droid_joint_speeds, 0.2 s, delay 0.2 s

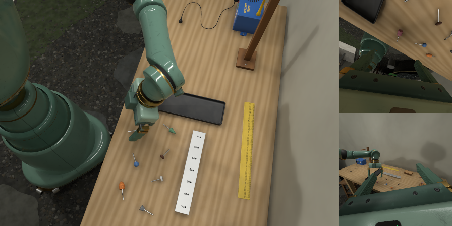R joints 21 37 -18 135 -116 51 -48, 409 -69 1171, 41 91 -7, 89 -38 26, 110. L joints 23 54 -25 102 -135 115 54, 373 306 910, -18 -41 -89, 91 -41 0, 110. Torso joints 383. Camera 660 234 1573, -33 23 -91, 55 84 1

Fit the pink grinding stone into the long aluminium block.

[0.00, 0.00, 0.00, 0.00, 0.00, 0.00, 0.00, 0.00, -0.08, -0.23, -0.19, -0.30, -0.13, -0.29, -0.13, 0.36, 0.000]
